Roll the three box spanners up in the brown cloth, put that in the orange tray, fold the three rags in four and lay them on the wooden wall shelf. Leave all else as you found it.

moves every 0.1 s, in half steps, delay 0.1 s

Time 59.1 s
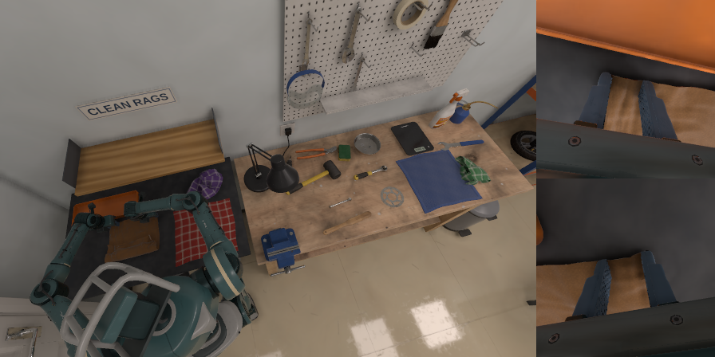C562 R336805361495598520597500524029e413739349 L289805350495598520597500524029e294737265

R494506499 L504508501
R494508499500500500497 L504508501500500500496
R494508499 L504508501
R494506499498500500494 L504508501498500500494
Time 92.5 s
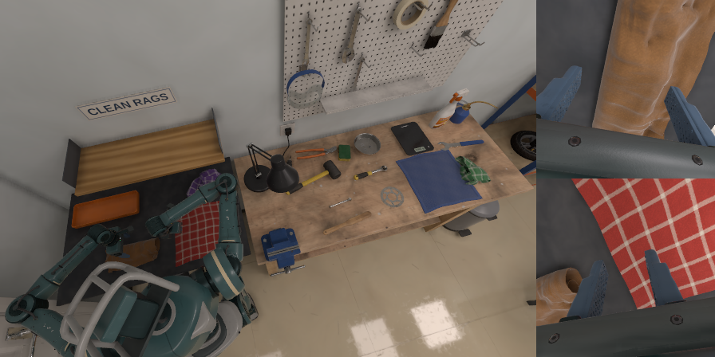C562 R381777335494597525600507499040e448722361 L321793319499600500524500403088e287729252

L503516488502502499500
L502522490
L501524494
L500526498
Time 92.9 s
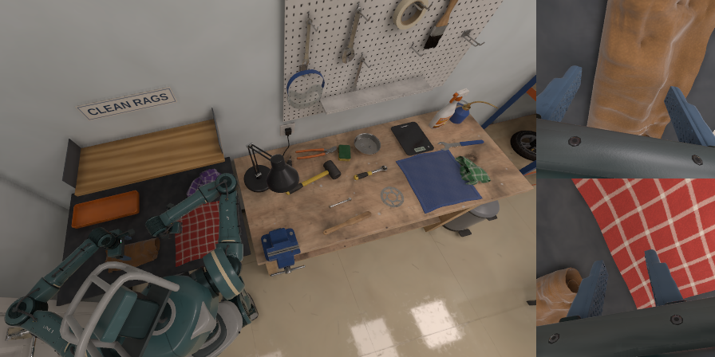C562 R381777335494597525600507499040e448722361 L321797317500600501523501403088e286732250

L500526500
L500526500e501502504
L500524500e501504502
L500516500
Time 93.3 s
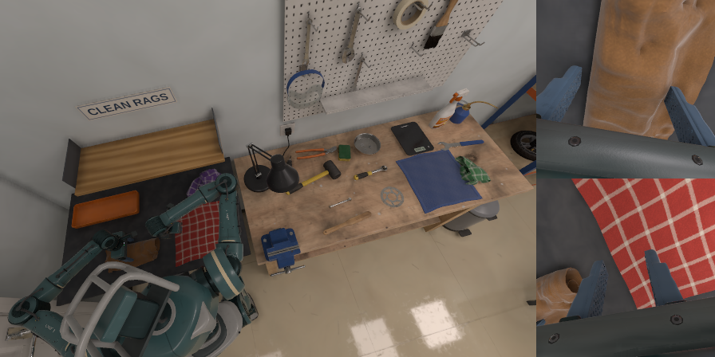C562 R381777335494597525600507499040e448723361 L322802316500600501523501403088e286733251

L500510500
L500506500
hold
L500500500
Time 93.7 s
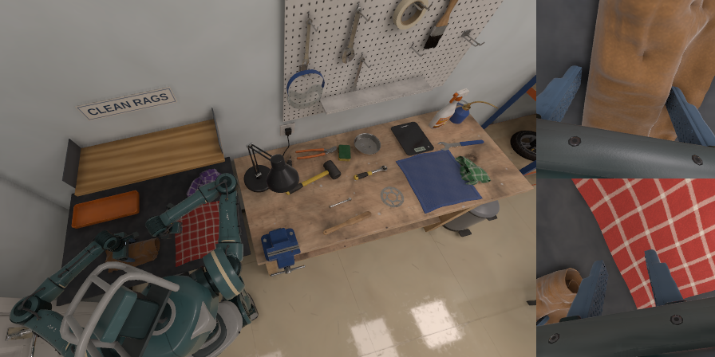C562 R381777335494597525600507499040e448722361 L322805317500600501523501403088e287734251

hold
hold
L500502500502498500500
hold
L500504500
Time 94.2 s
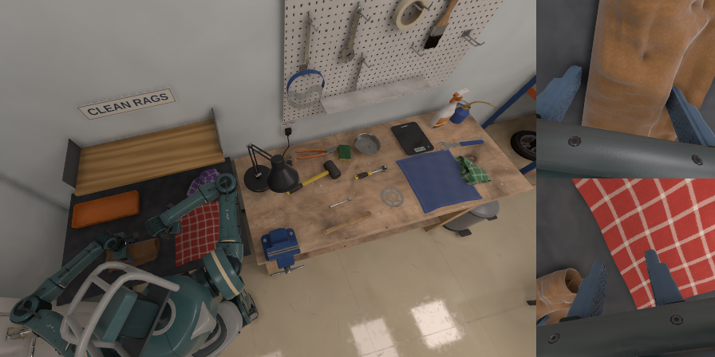C562 R381777335494597525600507499040e448722361 L322805317500600502524502403088e286734251

L500504500
L500504500
hold
L500504498
L501504494
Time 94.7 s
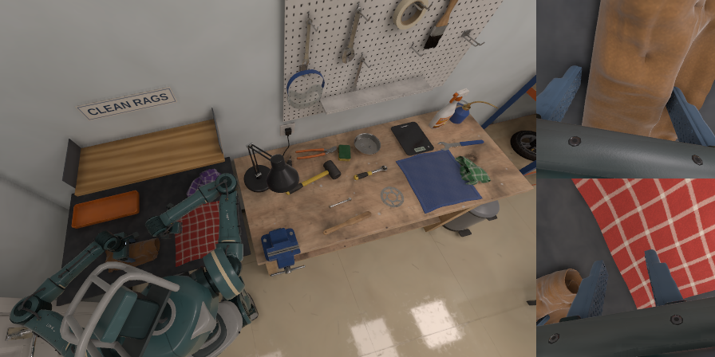C562 R381777335494597525600507499040e448722361 L322805317500600502524502403088e286734251

L502504492
L502504492502500500505
L502504492
L502504492
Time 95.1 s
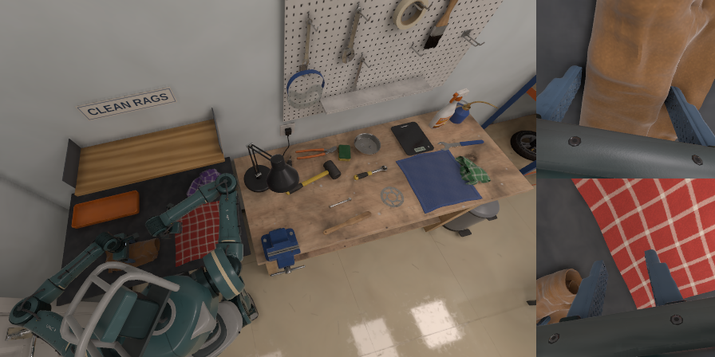C562 R381777335494597525600507499040e448722361 L322805316500600502524502403090e286734250

L502504492
L502504492
L502504492
L502504492500500500505
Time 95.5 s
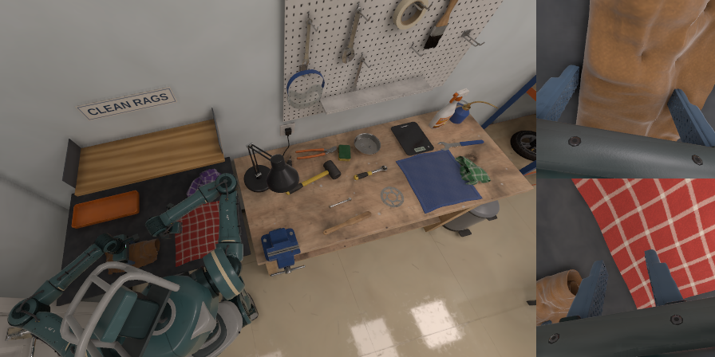C562 R381777335494597525600507499040e448722361 L322805314500600502524502403092e286734249

L502504492
L502504492
L502504492
L502504492
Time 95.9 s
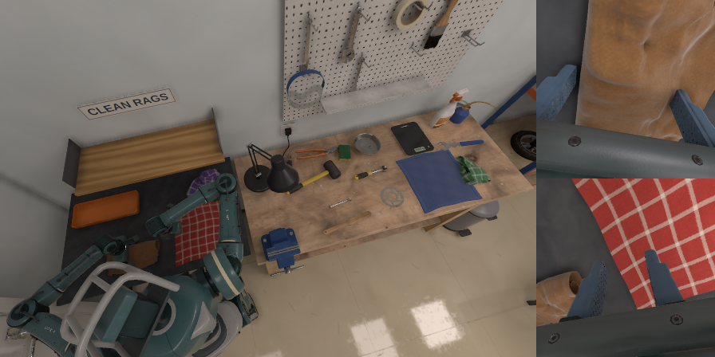C562 R381777335494597525600507499040e448722361 L323805313500600502524502403097e285734248

L502504492
L502504492
hold
L499504496
